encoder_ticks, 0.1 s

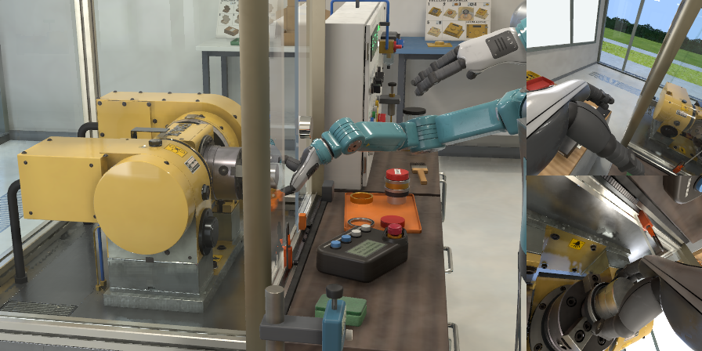R joints 72 34 -61 88 -147 46 84, 733 -181 197, 99 -12 1, 9 64 -77, 64, tips 15 7 124, 21 86 125, 4 86 125. L joints 114 81 -37 117 97 -94 95, 401 333 519, 44 -67 -60, -82 -57 4, 96, tips 15 12 123, 21 -106 124, 4 -106 125. Torso joints 256. Base. Camera 628 1638 750, 5 -96 -29, -100 -5 -1
2872,2438,1354,3048,371,2574,3007,64,15,7,124,21,86,125,4,86,125,3340,2965,1629,3378,3151,978,3127,96,15,12,123,21,-106,124,4,-106,125,256,0,0,2048

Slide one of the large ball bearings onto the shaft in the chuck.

2871,2438,1355,3048,371,2574,3007,64,15,6,124,21,87,125,4,88,125,3340,2965,1629,3377,3151,978,3127,96,15,12,123,21,-106,124,4,-106,125,256,0,0,2048
